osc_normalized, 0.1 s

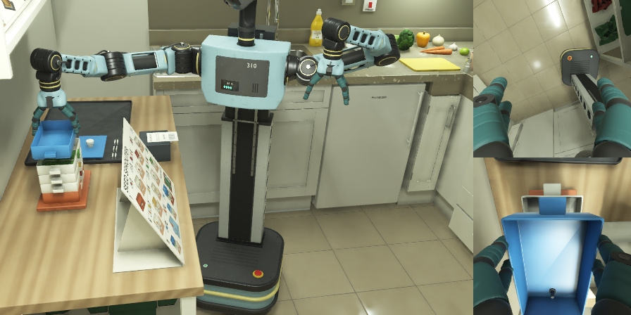R 535 -516 231, 0 -1 -100, -35 94 -1, 107, tips 19 -60 131, 19 63 132, -19 62 131, -19 -62 132. L 260 309 325, 0 0 -100, -8 -100 0, 112, tips 19 66 131, 19 -66 131, -19 -66 131, -19 66 131. Base. Camera 1803 262 927, -86 -14 -49, -18 98 4

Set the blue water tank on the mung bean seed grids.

[-0.040, -0.018, -0.020, -0.001, 0.003, 0.014, -0.64, 0.000, 0.000, 0.000, 0.000, 0.000, 0.000, 0.000, 0.000, 0.000, 0.000, 0.000, 0.000, 0.000, 0.000, 0.000, 0.000, 0.000, 0.000, -1.00, 0.000, 0.000, 0.000, 0.000, 0.000, 0.000, 0.000, 0.000, 0.000, 0.000, 0.000, 0.000, 0.000, 0.000, 0.000]
